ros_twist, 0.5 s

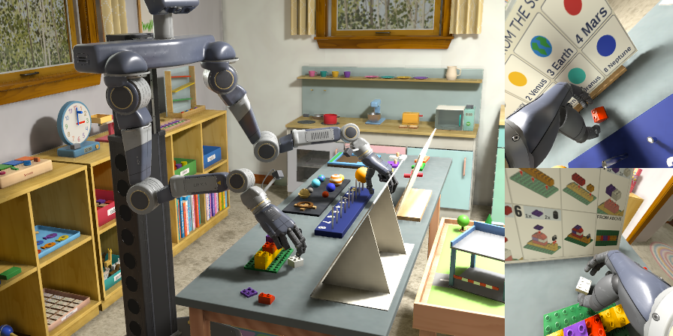R 530 -64 792, 16 34 -93, 93 -38 3, 47, tips 15 16 124, 24 77 125, 6 78 125, -10 40 66, -21 39 60. L 536 529 791, 1 8 -100, -99 -13 -2, 46, tips 15 -16 124, 23 -77 126, 6 -77 125, -10 -40 66, -21 -40 59. Base. Camera 1317 -1365 1444, -56 79 -27, 82 57 -3

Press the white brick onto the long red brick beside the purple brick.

right_twist: {linear: {x: 0.012, y: -0.006, z: -0.045}, angular: {x: 0.02, y: 0.00, z: 0.00}}
right_gripper: {position: 0.042}
right_thumb: {thumb_x: 0.000, thumb_y: 0.005, thumb_z: 0.000}
right_index: {index_x: -0.001, index_y: -0.004, index_z: 0.000}
right_middle: {middle_x: 0.000, middle_y: -0.004, middle_z: 0.000}
right_ring: {ring_x: 0.000, ring_y: -0.001, ring_z: 0.002}
right_little: {little_x: 0.001, little_y: -0.001, little_z: 0.001}
left_twist: {linear: {x: 0.000, y: 0.000, z: 0.000}, angular: {x: 0.00, y: 0.00, z: 0.00}}
left_gripper: {position: 0.046}
left_thumb: {thumb_x: 0.000, thumb_y: 0.000, thumb_z: 0.000}
left_index: {index_x: 0.000, index_y: 0.000, index_z: 0.000}
left_middle: {middle_x: 0.000, middle_y: 0.000, middle_z: 0.000}
left_ring: {ring_x: 0.000, ring_y: 0.000, ring_z: 0.000}
left_little: {little_x: 0.000, little_y: 0.000, little_z: 0.000}
cmd_vel: {linear: {x: 0.000, y: 0.000}, angular: {z: 0.000}}
